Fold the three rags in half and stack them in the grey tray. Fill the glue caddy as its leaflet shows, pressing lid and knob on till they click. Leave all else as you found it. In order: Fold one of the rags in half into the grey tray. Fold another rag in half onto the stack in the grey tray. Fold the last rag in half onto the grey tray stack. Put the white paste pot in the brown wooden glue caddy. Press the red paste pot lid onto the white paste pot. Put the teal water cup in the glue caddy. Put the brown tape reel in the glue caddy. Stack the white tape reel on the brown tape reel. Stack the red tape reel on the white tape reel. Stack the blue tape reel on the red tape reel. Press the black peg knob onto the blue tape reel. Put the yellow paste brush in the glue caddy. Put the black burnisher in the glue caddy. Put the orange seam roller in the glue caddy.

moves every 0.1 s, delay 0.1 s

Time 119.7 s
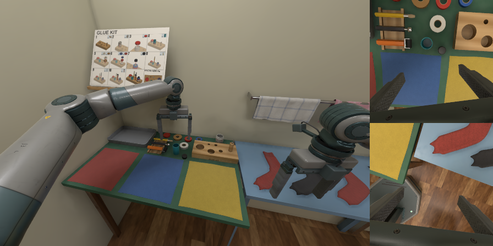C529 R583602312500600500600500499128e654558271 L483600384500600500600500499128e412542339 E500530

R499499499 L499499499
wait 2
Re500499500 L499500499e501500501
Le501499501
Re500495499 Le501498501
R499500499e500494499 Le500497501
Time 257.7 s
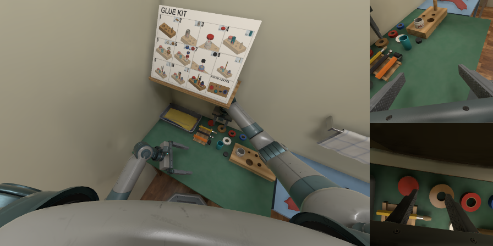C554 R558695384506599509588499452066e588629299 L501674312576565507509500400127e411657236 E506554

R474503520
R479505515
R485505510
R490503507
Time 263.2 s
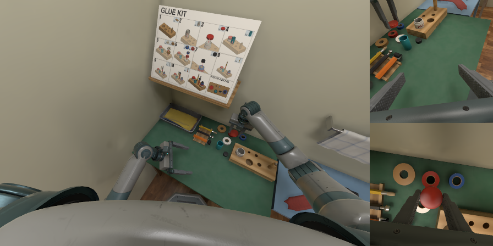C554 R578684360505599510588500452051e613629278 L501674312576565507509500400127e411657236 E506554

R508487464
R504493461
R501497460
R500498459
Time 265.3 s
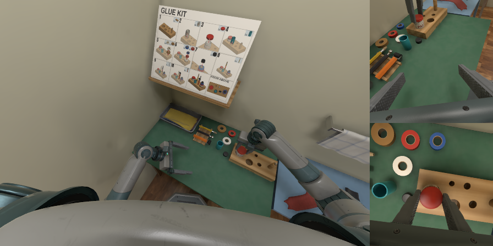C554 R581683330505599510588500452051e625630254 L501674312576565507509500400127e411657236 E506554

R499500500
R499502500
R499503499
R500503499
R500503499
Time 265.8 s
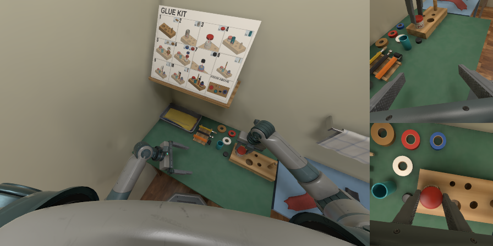C554 R581684330505599510588500452051e624630254 L501674312576565507509500400127e411657236 E506554

R500503499
R500505499
R500506499
R500507499
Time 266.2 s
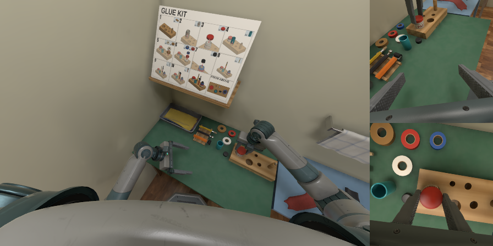C554 R581684330506599509588500452051e625630255 L501675312576565507509500400127e411657237 E506554

R500509500
R500510500
R500511499
R499511499
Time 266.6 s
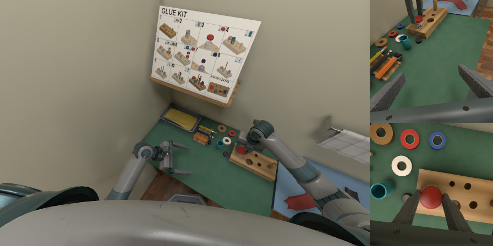C554 R582684331506599509588499452051e625630256 L501675312576565507509500400127e411657237 E506554

hold
R499511499
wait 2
R499508499
R499506499
R499504499
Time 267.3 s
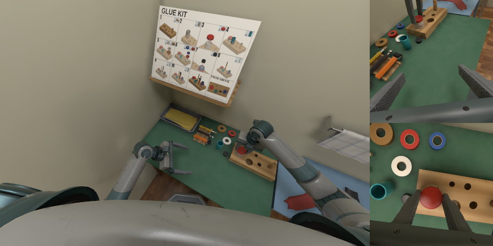C554 R582685331507599509588499452051e624631256 L501675313576565507509500400127e411657237 E506554

R499502498
R499501498
hold
R498501497
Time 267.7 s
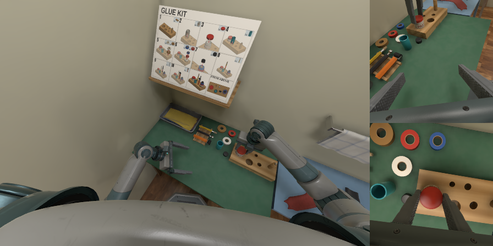C554 R581684330506599510588499452051e624630255 L501674312576565507509500400127e411657237 E506554

hold
R499503497
R499504498
R499505498
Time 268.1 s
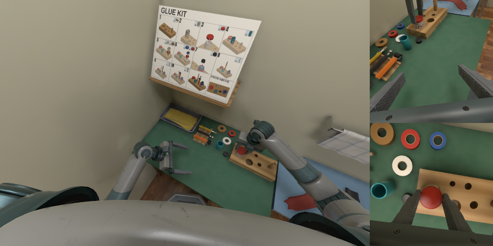C554 R581684330506599510588500452051e624630254 L501674312576565507509500400127e411657237 E506554

R499506498
hold
hold
R498504498
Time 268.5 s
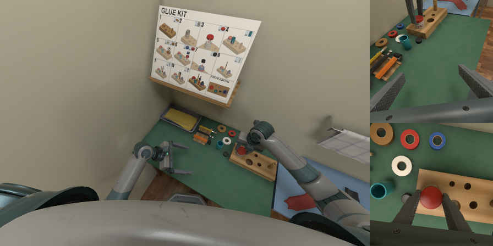C554 R581684330506599510588499452051e625630254 L501675312576565507509500400127e411657237 E506554

R498502498
R498500498
R499498498
R499496498
R499494499
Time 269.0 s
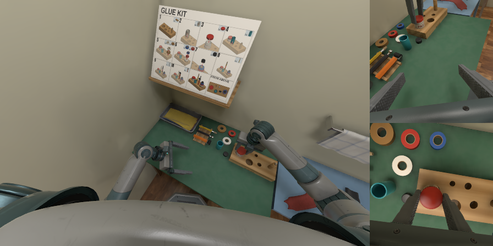C554 R581684330506599510588500452051e624630254 L501674312576565507509500400127e411657237 E506554

hold
hold
hold
hold
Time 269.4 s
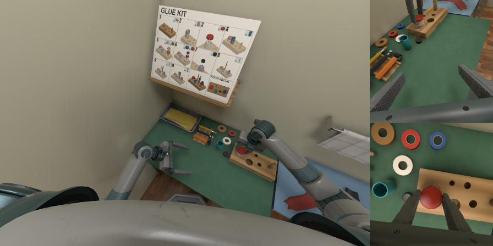C554 R581683330505599510588500452051e625630254 L501674312576565507509500400127e411657236 E506554

R500500499
R500501499
R500502498
R499503498
R499503498
R499503499
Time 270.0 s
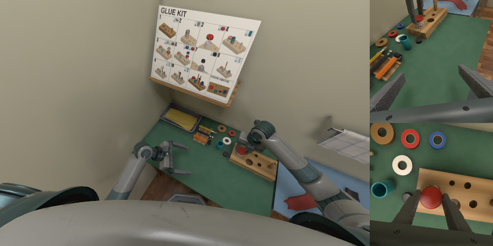C554 R581684329505599509588500452051e625630254 L501674312576565507509500400127e410657236 E506554

R499504499
R500505499
R500506498
R500508498
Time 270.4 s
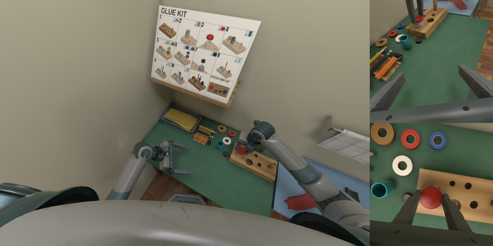C554 R581684330505599510588500452051e625630254 L501674312576565507509500400127e411657237 E506554

R500509498
R500510498
R500510498
R499509498
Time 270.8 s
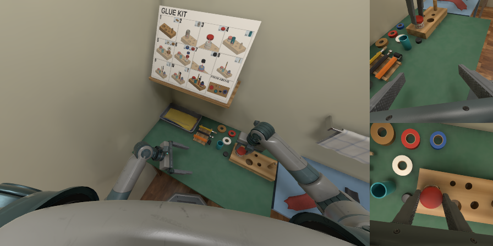C554 R581685330505599511588500452052e625631253 L501675312576565507509500400127e411657237 E506554

R499507498
R499508498
R499509498
R499510497
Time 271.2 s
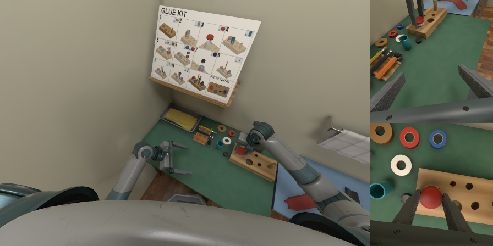C554 R581686330505599510588500452051e624631254 L501674312576565507509500400127e411657237 E506554

hold
hold
R499511497
R499513497
R499514497
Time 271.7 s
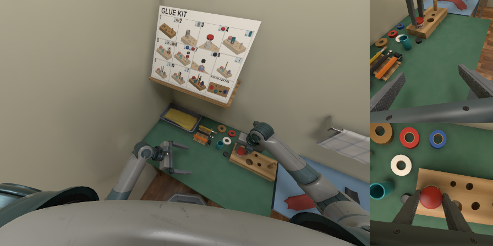C554 R581687330505599510588500452051e624631253 L501675312576565507509500400127e411657237 E506554

R499516497
R499518496
R499519496499500500500
hold
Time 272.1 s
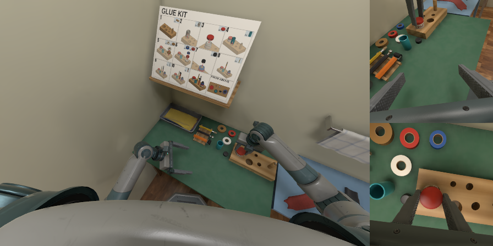C554 R582687331506599511587500452051e625631254 L501675313576565507509500400127e411657238 E506554

R499519496
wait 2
R499516496
R499512497
R499509497
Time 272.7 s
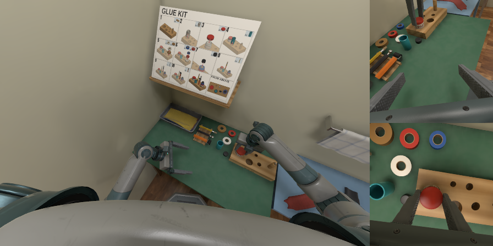C554 R582687331506599511587500451051e625631254 L501675313576565507509500400127e411657238 E506554

R499505497
R499502498
R499499498
R498497498
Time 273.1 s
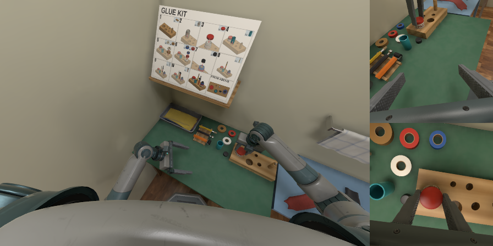C554 R581686330506599511587500451051e624631253 L501674312576565507509500400127e411657237 E506554

R498496498
R498495498
R499495498
R499496498
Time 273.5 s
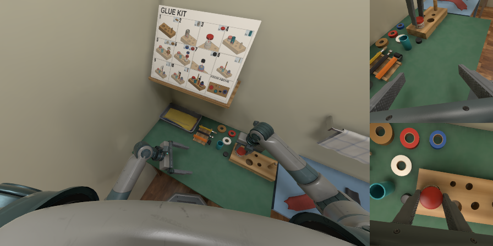C554 R581686330506599510588500452051e624631253 L501674312576565507509500400127e410657236 E506554

hold
hold
hold
R499500499
R499502499
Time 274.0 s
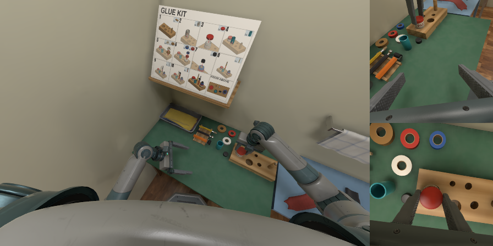C554 R581685329506599510587500452051e624631253 L501674312576565507509500400127e410657236 E506554

R499503500
R500504500
hold
hold
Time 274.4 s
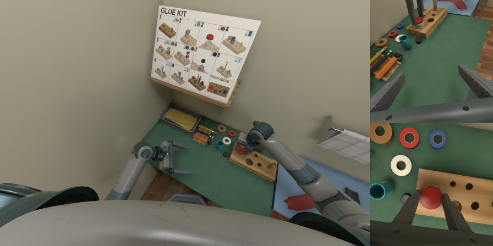C554 R581686330505599510587500452051e624631253 L501674312576565507509500400127e410657236 E506554

hold
R499499499500500500511
hold
hold
hold
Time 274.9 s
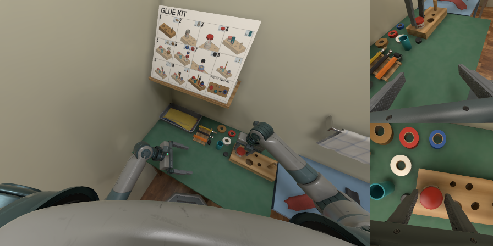C554 R581687330505599509587500452062e624631253 L501674312576565507509500400127e411657237 E506554

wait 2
R499495500
R499490500e504496504
R496483501501500500500
R493481501501500499496
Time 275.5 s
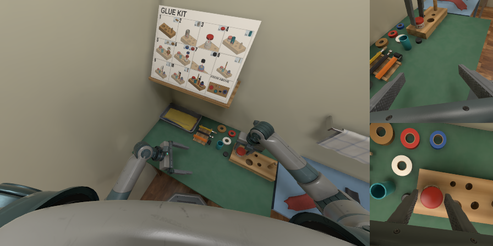C554 R581685330505599510588500452062e624631254 L501674312576565507509500400127e411657237 E506554

R482484504502500498500
R472489508504500498497
R464494512505500497500
R462496513505500497500
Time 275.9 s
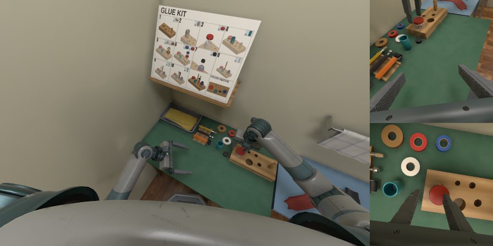C554 R575680332507599513587500452055e622631258 L501674312576565507509500400127e410657237 E506554

R462499513505500497500
R466500513505500498500
R470504513504500498500
R474506513503500498500
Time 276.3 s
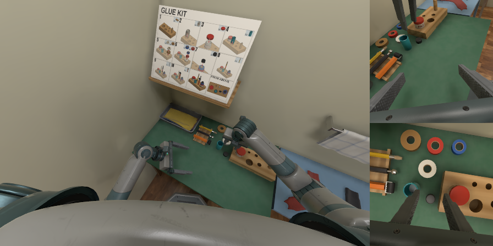C554 R562680337510598518587500451055e613636264 L501674312576565507509500400127e411657236 E506554

R476508513503500498500
R478509513503500499500
R481508511503500499500
R486506508
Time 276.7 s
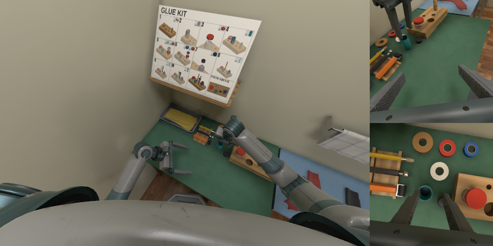C554 R555682341512597521587500451055e605640269 L501674312576565507509500400127e411657236 E506554

R491503504
hold
R499499500
hold
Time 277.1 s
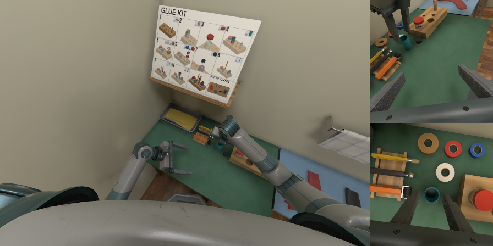C554 R552684343513597523587500451055e601641270 L501674312576565507509500400127e411657236 E506554

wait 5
R501503499
R501506500
R501511500
R501514501
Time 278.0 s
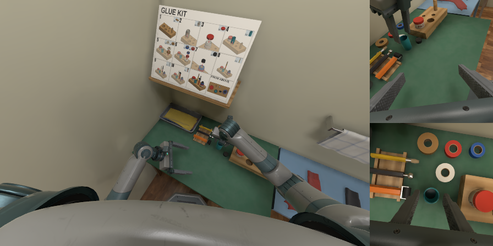C554 R552685343513597523587500451055e601641270 L501674312576565507509500400127e411657236 E506554

R501517501
R501517502e501500497
R501515501
R501511501
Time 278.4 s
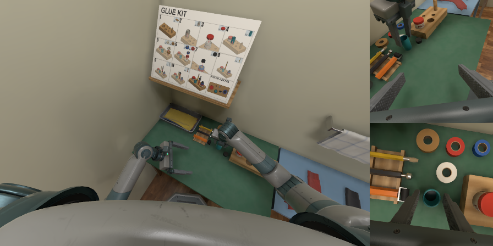C554 R552691344513597522587500451055e601642269 L501674312576565507509500400127e411657236 E506554

hold
R500502499
hold
hold
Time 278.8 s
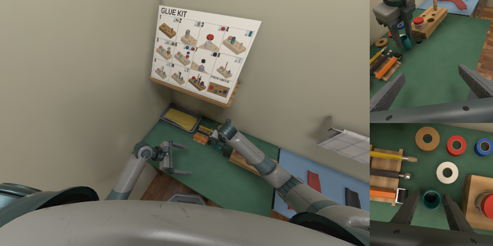C554 R553694345513597523587500451055e601642268 L501675312576565507509500400127e411657236 E506554

hold
R500499499500500500497
hold
R500499499500500500497
hold
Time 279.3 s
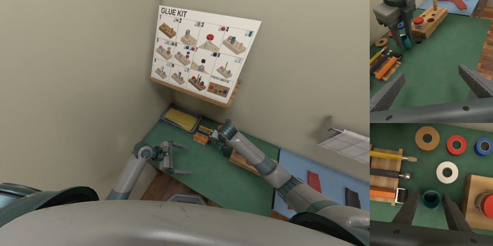C554 R553694344513597523587500451052e601642268 L501675312576565507509500400127e411657236 E506554

R499499500500500500497
hold
R499499500500500500497
R500499499
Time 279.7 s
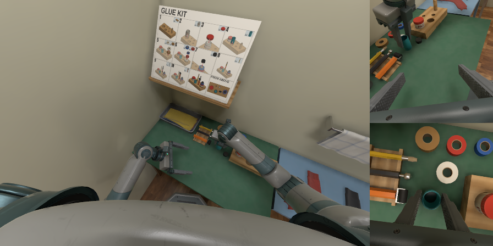C554 R553694345513597522587500451046e601642268 L501675312576565507509500400127e411657236 E506554

R500499499500500500497
hold
R500499499501500500497
hold
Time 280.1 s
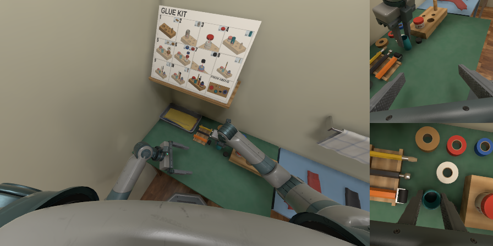C554 R553694345513597522587500451040e601642268 L501675312576565507509500400127e411657236 E506554

hold
R500499499500500500500
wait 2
R500495498
R500490497
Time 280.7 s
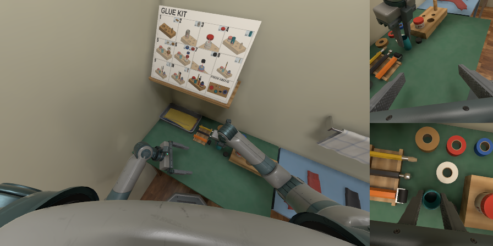C554 R553694344513597523587500451039e602642268 L501675312576565507509500400127e411657236 E506554

R500483494
R502479491
R507479483
R513482475
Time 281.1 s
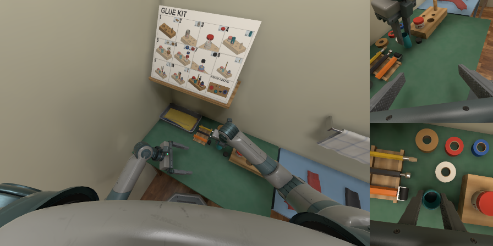C554 R553690343513597523587500451039e602641268 L501675312576565507509500400127e411657236 E506554

R517485469
R518487466
R519488465
R521489466e527490476
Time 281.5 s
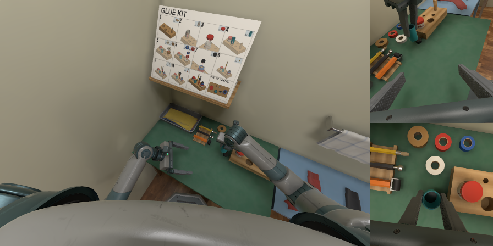C554 R558684334512596523587500451039e609640262 L501675312576565507509500400127e411657236 E506554

R525492470
R529495473
R533497476
R535498478
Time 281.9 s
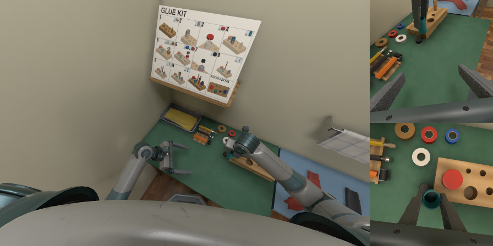C554 R566681323513596523587500451039e618636252 L501674312576565507509500400127e411657237 E506554

R535499480
R534499483
R532499488
R530499493
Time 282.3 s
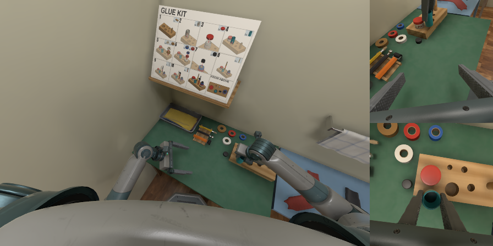C554 R578681317512596523587500451039e629628242 L501674312576565507509500400127e410657237 E506554

R528499498
R525500500
R521502501
R515504501
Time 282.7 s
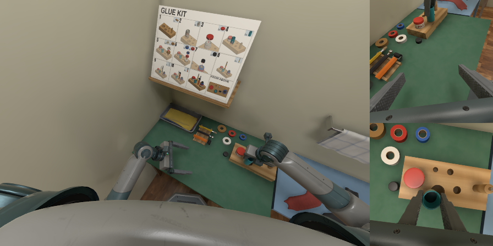C554 R587681315512597523587500451039e636621237 L501674312576565507509500400127e410657237 E506554

R510504501
R505504501
R502502500
hold
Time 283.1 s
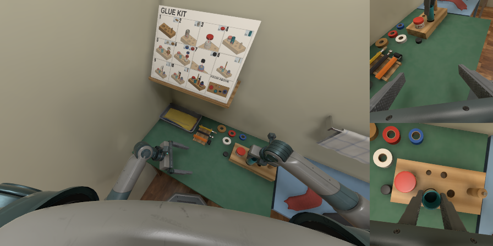C554 R593682316513597523587500451039e638619235 L501674312576565507509500400127e410657237 E506554

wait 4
R498499499
hold
hold
hold
R499500500
R499502501
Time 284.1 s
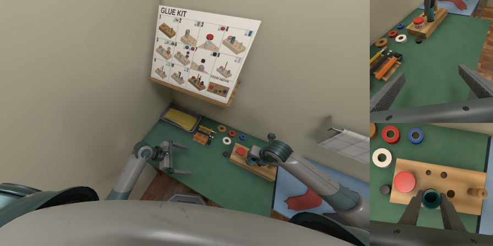C554 R593683316513597523587500451039e638619235 L501674312576565507509500400127e410657237 E506554

R499504500
R499506500
R499508499
R499509499
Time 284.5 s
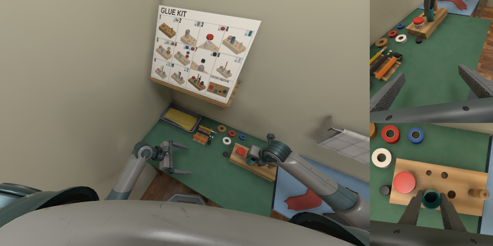C554 R592684316513597523587500451039e638619235 L501674312576565507509500400127e410657237 E506554

R499510499
R499513499
R500511500
R500509499
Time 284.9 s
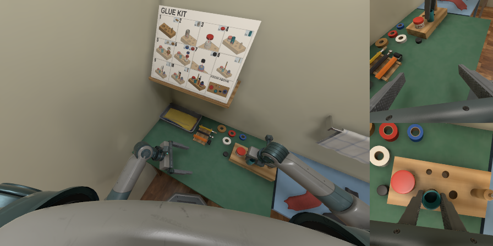C554 R592688316513597523587500451039e637621234 L501674312576565507509500400127e410657237 E506554

hold
hold
hold
R499499500500500500511
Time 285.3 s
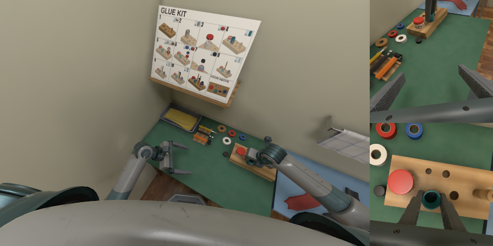C554 R593691316513597523587500451039e636621234 L501674312576565507509500400127e410657237 E506554

hold
R499499499
hold
hold
hold
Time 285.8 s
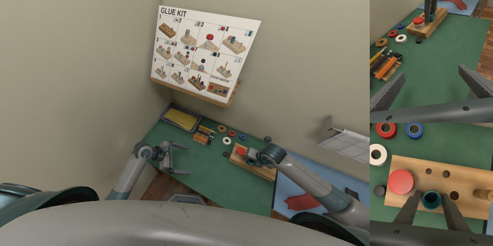C554 R593691316512597523587500451050e636621234 L501674312576565507509500400127e410657237 E506554

R499494499
R498488499
R498479498e507491506
R497473499500500500504e507491508
